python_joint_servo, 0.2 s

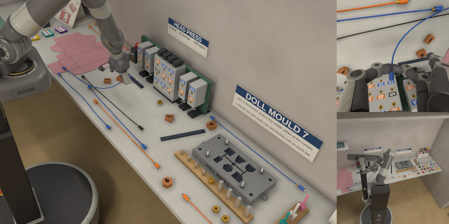R joints 44 41 44 130 -79 19 -31, 524 8 138, 25 15 -96, 4 99 16, 0, tips 0 -13 158, 30 96 176, 0 7 161, -30 95 176. Torso joints 866. Base. Camera -28 -1224 1107, 42 62 -66, 86 -51 6
arm.servo_j([0.770, 0.712, 0.761, 2.273, -1.383, 0.327, -0.536])
arm.gripper.move(0.000)
arm.move_thumb(0.000, -0.013, 0.158)
arm.move_index(0.030, 0.096, 0.176)
arm.move_middle(0.000, 0.007, 0.161)
arm.move_ring(-0.030, 0.095, 0.176)
torso.move(0.866)
base.move(0.000, 0.000, 0.000)

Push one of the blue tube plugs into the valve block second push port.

arm.servo_j([0.823, 0.861, 0.803, 2.149, -1.346, 0.405, -0.838])
arm.move_thumb(0.000, 0.009, 0.142)
arm.move_index(0.030, 0.095, 0.175)
arm.move_middle(0.000, -0.028, 0.131)
